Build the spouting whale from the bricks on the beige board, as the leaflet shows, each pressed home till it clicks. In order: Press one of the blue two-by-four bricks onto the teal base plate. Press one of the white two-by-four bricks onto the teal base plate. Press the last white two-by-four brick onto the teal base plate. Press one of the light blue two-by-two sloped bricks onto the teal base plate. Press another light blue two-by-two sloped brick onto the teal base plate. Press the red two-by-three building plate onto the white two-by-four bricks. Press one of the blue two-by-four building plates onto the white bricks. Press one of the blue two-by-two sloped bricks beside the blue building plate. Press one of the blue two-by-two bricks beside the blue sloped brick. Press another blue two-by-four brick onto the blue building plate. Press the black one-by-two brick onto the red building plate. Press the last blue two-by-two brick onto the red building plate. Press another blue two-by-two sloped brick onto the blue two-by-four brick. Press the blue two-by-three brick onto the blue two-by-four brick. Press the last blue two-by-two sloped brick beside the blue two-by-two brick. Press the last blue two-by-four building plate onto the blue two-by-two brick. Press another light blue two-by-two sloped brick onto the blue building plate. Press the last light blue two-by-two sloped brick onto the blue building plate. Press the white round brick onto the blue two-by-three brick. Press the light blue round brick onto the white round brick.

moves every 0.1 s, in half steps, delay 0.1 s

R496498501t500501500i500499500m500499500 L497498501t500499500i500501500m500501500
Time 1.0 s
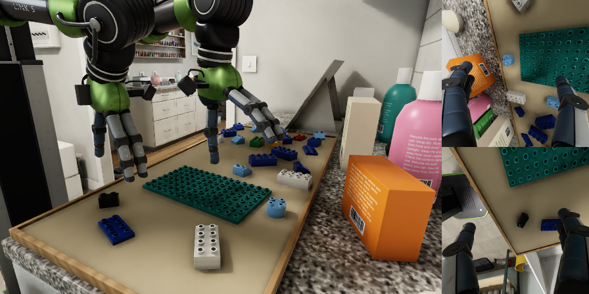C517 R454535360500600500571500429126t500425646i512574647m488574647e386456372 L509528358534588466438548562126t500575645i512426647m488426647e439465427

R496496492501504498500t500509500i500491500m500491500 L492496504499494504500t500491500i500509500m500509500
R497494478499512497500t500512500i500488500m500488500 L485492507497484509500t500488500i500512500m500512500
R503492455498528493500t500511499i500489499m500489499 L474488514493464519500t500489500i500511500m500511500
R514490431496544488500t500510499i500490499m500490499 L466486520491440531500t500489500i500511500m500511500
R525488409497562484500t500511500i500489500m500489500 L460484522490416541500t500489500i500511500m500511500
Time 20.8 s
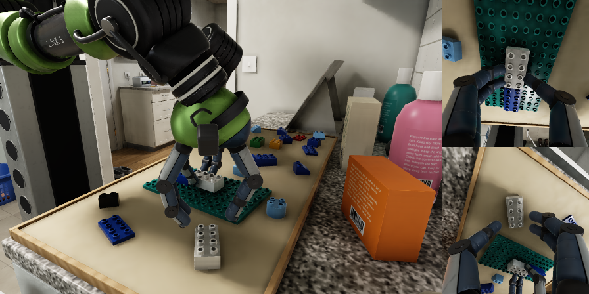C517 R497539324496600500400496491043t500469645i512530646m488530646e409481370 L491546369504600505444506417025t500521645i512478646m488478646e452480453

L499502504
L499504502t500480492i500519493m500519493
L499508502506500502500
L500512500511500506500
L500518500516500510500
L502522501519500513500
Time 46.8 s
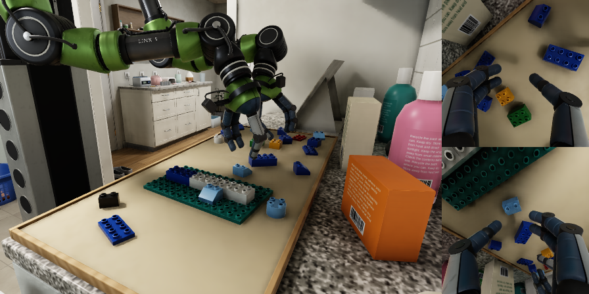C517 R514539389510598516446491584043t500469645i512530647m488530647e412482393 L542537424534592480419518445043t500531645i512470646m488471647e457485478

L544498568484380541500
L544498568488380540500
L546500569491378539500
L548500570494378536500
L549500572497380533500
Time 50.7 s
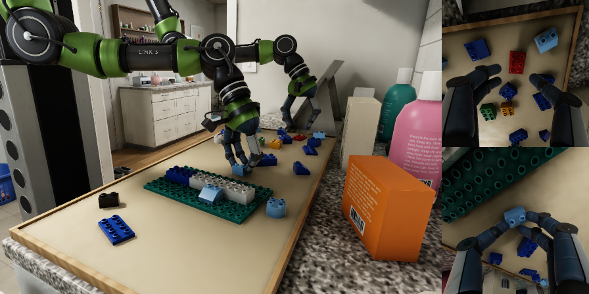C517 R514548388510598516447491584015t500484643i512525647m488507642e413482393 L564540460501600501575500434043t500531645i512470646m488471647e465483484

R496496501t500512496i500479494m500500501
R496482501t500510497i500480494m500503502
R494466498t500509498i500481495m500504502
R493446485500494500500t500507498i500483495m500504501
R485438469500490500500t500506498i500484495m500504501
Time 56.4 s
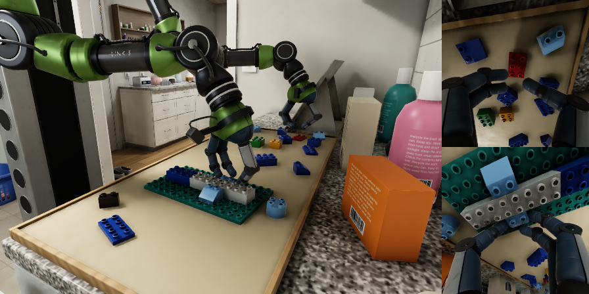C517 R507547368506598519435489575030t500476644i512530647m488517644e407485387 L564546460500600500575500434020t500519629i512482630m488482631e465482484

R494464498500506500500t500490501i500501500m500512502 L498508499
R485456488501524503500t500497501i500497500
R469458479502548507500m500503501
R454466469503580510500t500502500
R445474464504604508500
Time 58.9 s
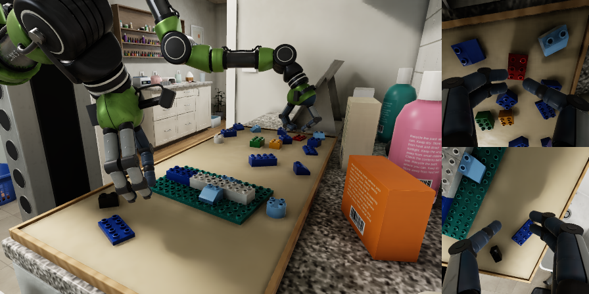C517 R470538340518598487482491402044t500469645i512530647m488530647e388489383 L564547459500600500575500434020t500519629i512482630m488482631e465482484

R456504468536608525500
R459506471524592521500
R466508477514568514500
R474508483507546509500
R482506490503526503500
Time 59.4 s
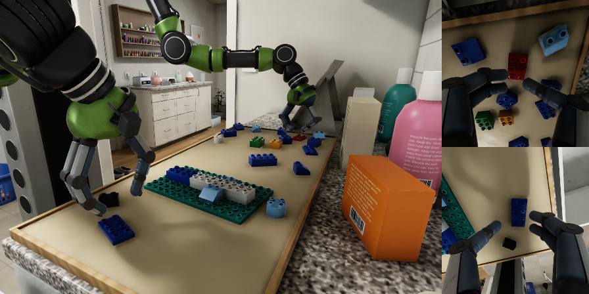C517 R462539335500600500429500429044t500469645i512530647m488530647e387489381 L564547459500600500575500434020t500519629i512482630m488482631e465482484

R491504495
hold
hold
hold
L497510501498498499500
L497522501498496499500
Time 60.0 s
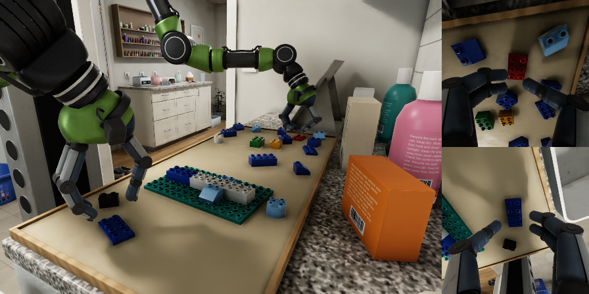C517 R461540334500600500426500433044t500469645i512530647m488530647e386489382 L564547459500600500575500434020t500519629i512482630m488482631e465482484

L497530501
L497528501
L497520501
hold
hold
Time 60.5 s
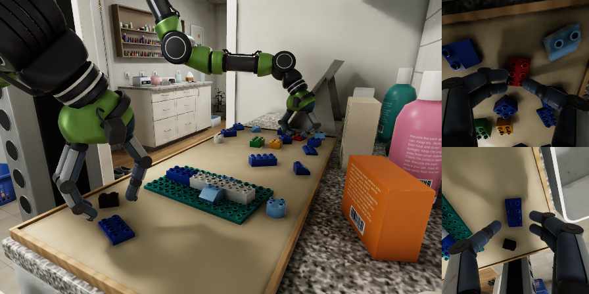C517 R461540334500600500426500433044t500469645i512530647m488530647e386489382 L564552459500600499576500436020t500519629i512482630m488482631e466482484

L498500499t500496500i500504500m500505499
L498502499t500495500
Li500504500m500505499
Lt500500501m500501500
Lt500497498i500503499m500503498
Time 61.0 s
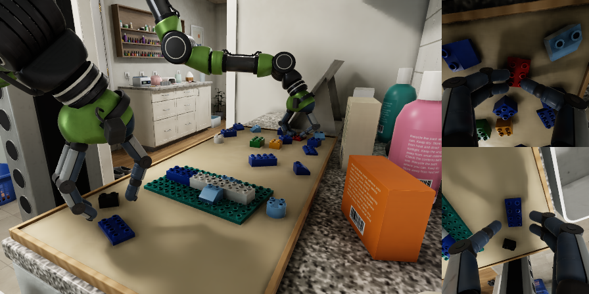C517 R461540334500600500426500433044t500469645i512530647m488530647e386489382 L564552459500600499576499436015t500516630i512484631m488484631e466482484

Lt500493495i500505497m500506496
Lt500490494i500508496m500509496
L497496501
L497490501
L497482501
L497472501
L497470501
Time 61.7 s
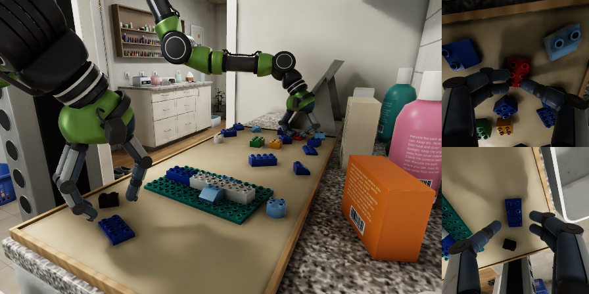C517 R462540334500600500426500433044t500469645i512530647m488530647e386489382 L564551459500600499576499436014t500516629i512484630m488484631e465482484

L497470501
hold
hold
hold
hold
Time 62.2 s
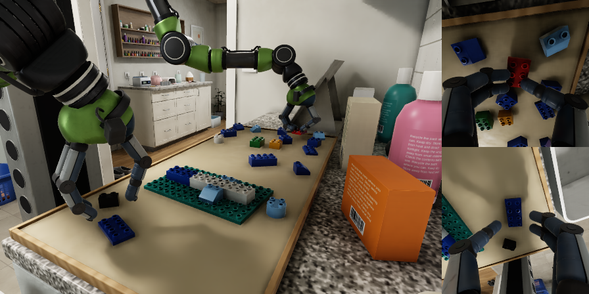C517 R461540334500600500426500433044t500469645i512530647m488530647e386489382 L564547460500600499576499436014t500516629i512484630m488484631e465483484

L498496499
hold
L493486491500502500500
L485476478500508500500
L470466451500518500500
L453466422500528500500
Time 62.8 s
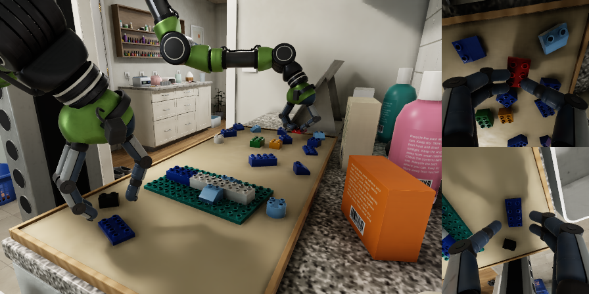C517 R461540334500600500426500433044t500469645i512530647m488530647e386489382 L563545458500600499575499434014t500516629i512484630m488484631e464483483

L438472398500540500500
L428478379500548500500
L424484372500554500500
L423488369500558500500
L423490369500558500500
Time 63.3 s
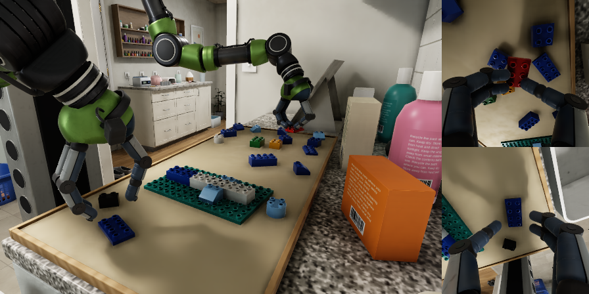C517 R461540334500600500426500433044t500469645i512530647m488530647e386489382 L551540436501600500553500415014t500516629i512484630m488484631e459484478

L421490369497560501500
L421490369497560501500
L422492371497560501500
L423490369500560500500
L423490369500560500500
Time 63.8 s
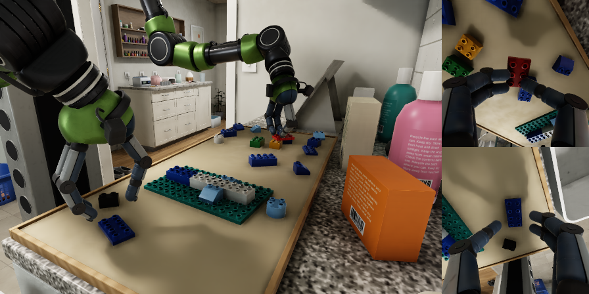C517 R461540334500600500426500433044t500469645i512530647m488530647e386489382 L536539409500600500514500401014t500516629i512485630m488484631e459483470

L423490369499560502500
L423490369497558501500
L422492371497558501500
L422494371497556501500
L423498374497554501500
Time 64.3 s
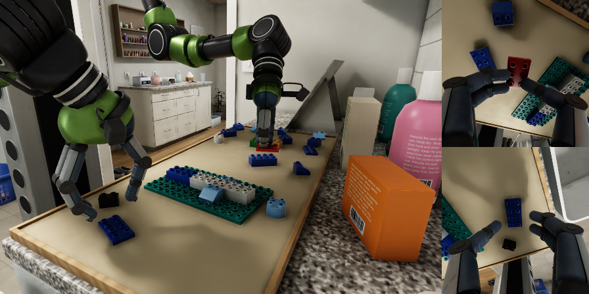C517 R461540334500600500426500433044t500469645i512530647m488530647e386489382 L521537382500600500473500404014t500516629i512485630m488484631e463477456

L426502379497548501500
L438514398498538499500
L450524419500528500500
L468532453500518500500
L485532478
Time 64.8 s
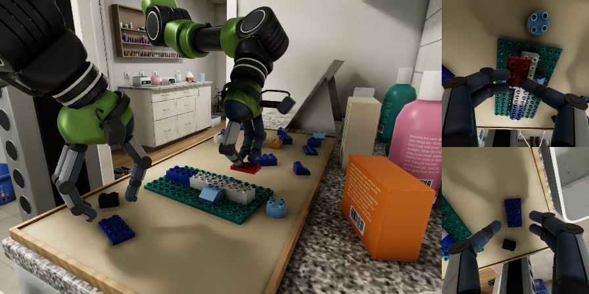C517 R461540334500600500426500433044t500469645i512530647m488530647e386489382 L509540360500600500446500416014t500516629i512485630m488484631e466468441

R499498504 L493522495
hold
L499502504
hold
hold
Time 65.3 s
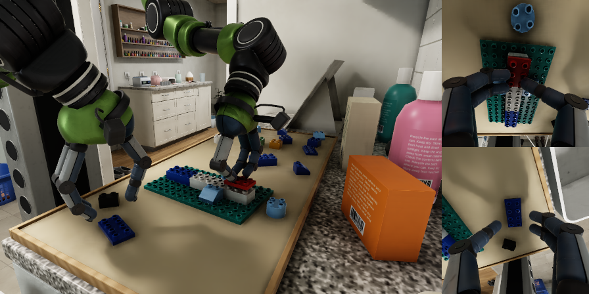C517 R461540334500600500426500433044t500469645i512530647m488530647e386489382 L508544358500600500444500417014t500516629i512485630m488484631e466467440

hold
hold
L501498504
hold
L501498504
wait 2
Rt500498501i500502501m500502501
Rt500487504i500513503m500513503
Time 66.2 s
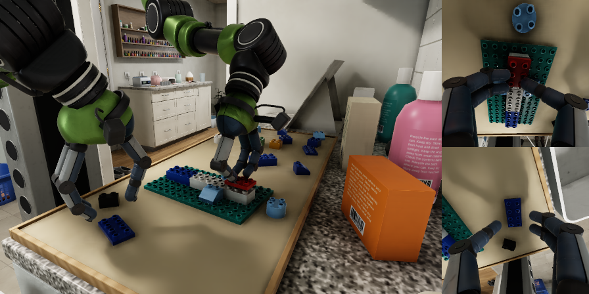C517 R461540334500600501426500433044t500469645i512530647m488530647e386489382 L508544359500600500444499417014t500516629i512485630m488484631e466467440

Rt500475504i500528503m500526503
Rt500467500i500533500m500537499
Rt500471497i500530497
Rt500481496i500519496m500519496
Rt500489498m500509498
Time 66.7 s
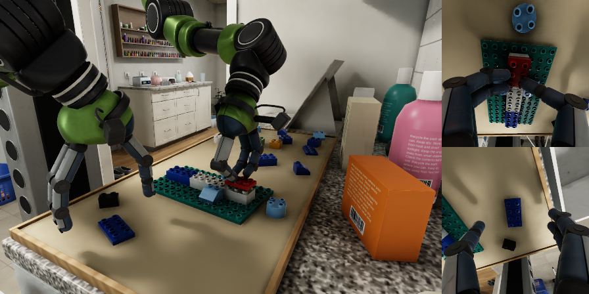C517 R461540334500600501426500433118t500432647i512568648m488567648e386489382 L508544359500600500444499417014t500516629i512485630m488484631e466467440

Rt500495499
hold
Rt500509500i500492500m500491500 L499500504499498502500
R499500502t500512500i500488500m500488500 L499502504501496503500
Rt500511500i500489500m500489500 L497506501502494505500
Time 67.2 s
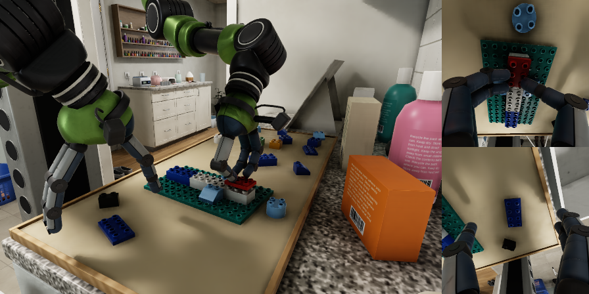C517 R461540334500600501426500433116t500433646i512566647m488566647e386489382 L508544359499600500445499417014t500516629i512485630m488484631e467467440

Rt500510499i500489499m500490499 L497506501
Rt500510500i500489500m500489500 L497506503
Rt500510500i500489500m500489500 L496504505500500500500
Rt500511500i500488499m500488500 L496502505
Rt500510498i500488495m500489496
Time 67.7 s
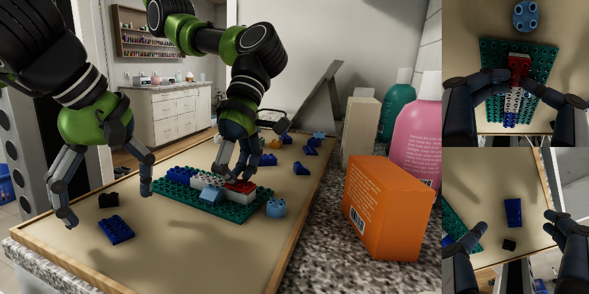C517 R461540334500600501426500433083t500449646i512549646m488549647e386489382 L508545358498600500446499416014t500516629i512485630m488484631e467466439

Rt500510494i500488490m500488491 L497506503501500503500
Rt500512488i500487486m500487485 L499510504504500506500
Rt500513486i500489489m500489488 L503516499507500511500
Rt500512490i500490494m500490493 L503522499510500514500
Rt500511495i500490498m500490498 L501522504510500514500e566380421
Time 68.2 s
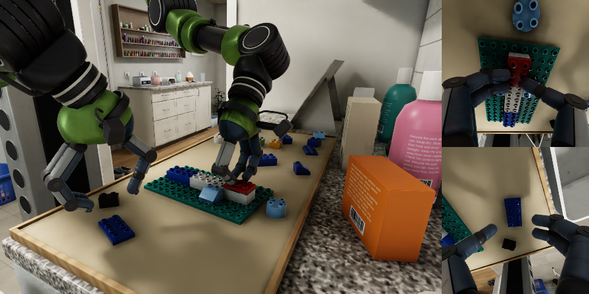C517 R461540334500600500426500433044t500468631i512529631m488530631e386489382 L508546358493600503446499416014t500516628i512484630m488484631e471459434

Rt500509498i500489499m500489499 L497518508e552398438
Ri500494499m500494499 L495518513506500506500e531434466
Rt500506500i500495500m500495500 Le513472488
Rt500501500i500499500m500499500
Rt500505498i500496499m500496499
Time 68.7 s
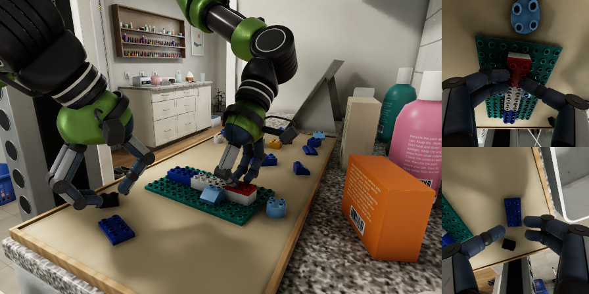C517 R461540334500600500426500433024t500478630i512519631m488519631e386489382 L508546358489599506446499416015t500516627i512484629m488484631e479445426

Rt500502499i500499500m500499500 L493516513502500501500
Rt500506497i500496498m500496498 Le497506503
Rt500500501i500499500m500499500
Rt500500501i500501500m500500501
Ri500502501m500501501
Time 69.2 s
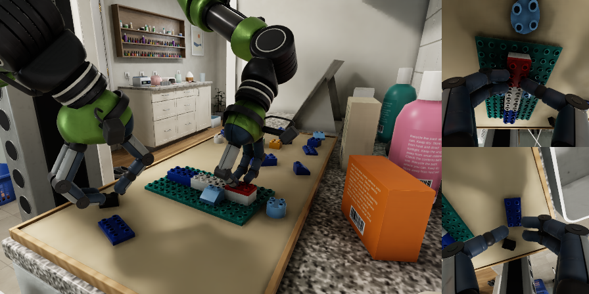C517 R461540334500600500426500433019t500481629i512517630m488517631e386489382 L508546358489599505446499416015t500516627i512484629m488484631e479445426

hold
R502500501
R504502501
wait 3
R501508503 L497508508500500500500t500492497i500507499m500508497e488538517
R501516503498502499500 L499500504t500497499i500503500m500503499e476558532
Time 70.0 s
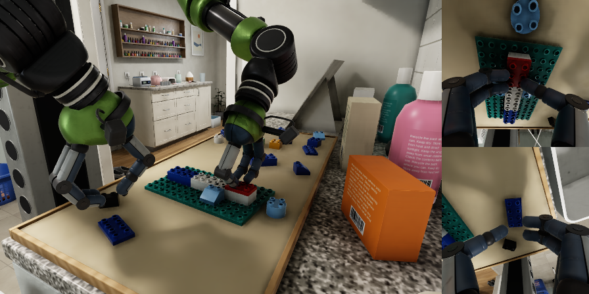C517 R461541334500600500426500433019t500481629i512518630m488517631e387489382 L508546358489599505446499416015t500516628i512484629m488484631e478445427

R499524502 L499498504t500501500i500499500m500499500
R499526502 Lt500502500i500498500m500498500
R497524503 L496496505t500503500i500497500m500497500
R497522503 L496492505m500497500
L496476505
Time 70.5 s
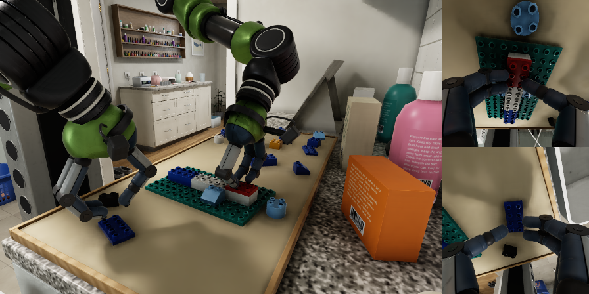C517 R462546334500600500425500434019t500481629i512518630m488517631e386489382 L508546358489599506446499416019t500518627i512482629m488481631e475454431

L497462509498502499500m500498500
L500452530491510495500t500502501i500499501
L502454556486520491500
L503462588475538481500t500502502
L505472612468556470500i500499501
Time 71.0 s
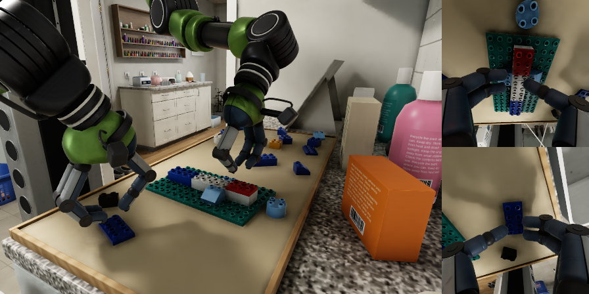C517 R461547334500600500425500434019t500481629i512518630m488517631e385489383 L509538364494600500439496421023t500520629i512481630m488480631e468468443

L503482626464572458500t500501501
L504490628465582448500
L503496624474588442500
R499500502 L503500620481592438500
L503500618494594439500
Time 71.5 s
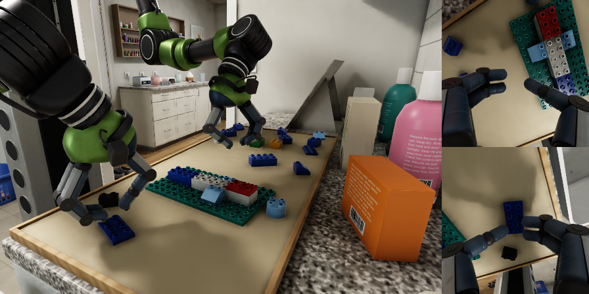C517 R461547334500600500425500434019t500481629i512518630m488517631e386489382 L510536387521594474407511464024t500521630i512480630m488479631e451485467

L505500618503594437500
L505500618513594439500
L505502618522594442500
L505502618532594445500
L507500619539592450500
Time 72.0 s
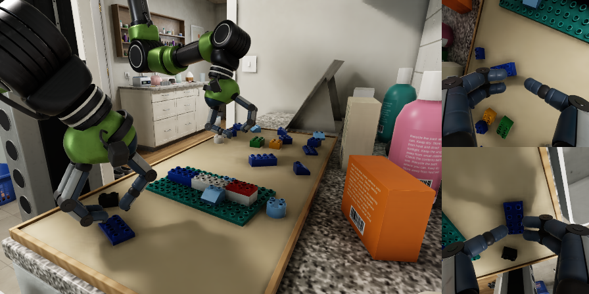C517 R461547334500600500425500434019t500481629i512518630m488517631e386489382 L512536410537584461417549527024t500521630i512480630m488479631e438489481

L510500618543592456500
L510500618548592460500
L510500618552594467500
L509500620554594472500
L510500622555594477500
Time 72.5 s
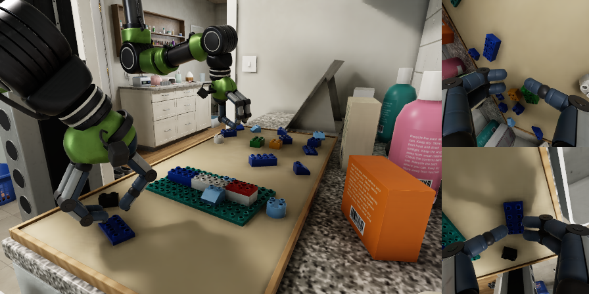C517 R462547334500600500425500434019t500481629i512518630m488517631e386489382 L513536434535586464468548582024t500521630i512480630m488479631e429490489

L510500622555594483500
L511498625553594489500
L511498627551592494500
L511500631545592499500
L513500634540590501500
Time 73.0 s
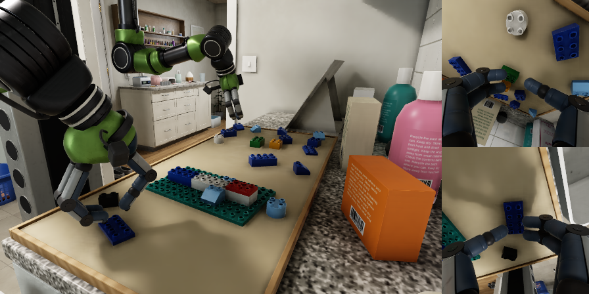C517 R462547334500600500425500434019t500481629i512518630m488517631e386489382 L515536458522594475530518594024t500521630i512480630m488479631e420490493

L512502640530584504500
L514502643521576505500
L513504638514558503500
L511506625506542500500
L508512598504524499500
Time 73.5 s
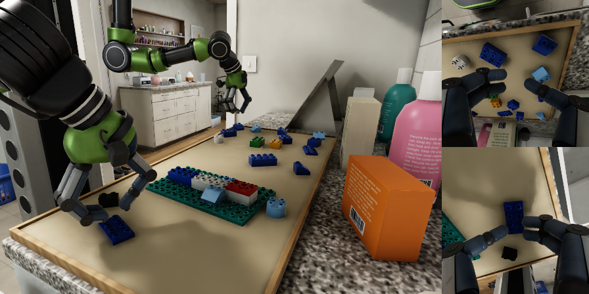C517 R462547334500600500425500434019t500481629i512518630m488517631e386489382 L517536485508598481570508571024t500521630i512480630m488479631e415489490

L503514569
L501512539
L500506519501502498500
hold
hold
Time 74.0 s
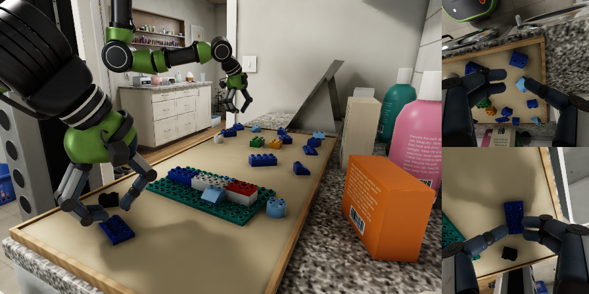C517 R462547334500600500425500434019t500481629i512518630m488517631e386489382 L518538494507598482574507567024t500521630i512480630m488479631e414489488

L497500501500500500500
hold
hold
hold
R497498501 L498500499
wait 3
R496510501
R494522500
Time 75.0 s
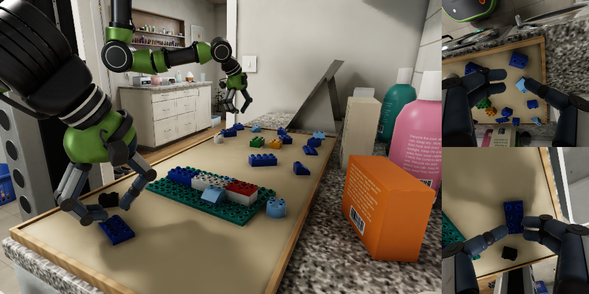C517 R461547334500600500425500434019t500481629i512518630m488517631e386489382 L518539494507598482574507567024t500521630i512480630m488479631e414489488

R494530500
R496530501
R497520501
hold
R499504502
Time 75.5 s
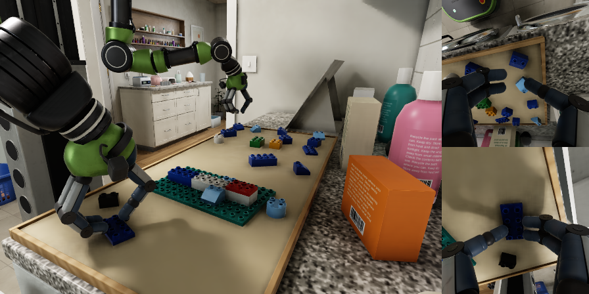C517 R461552334500600500425500434019t500481629i512518630m488517631e386489382 L518539494507598482574507567024t500521630i512480630m488479631e414489488

Rt500504500i500496500m500496500
R497502501t500505500i500495500m500495500
R497502501m500495500
Rt500501500i500499500m500499500
Rt500504497i500497498m500497498
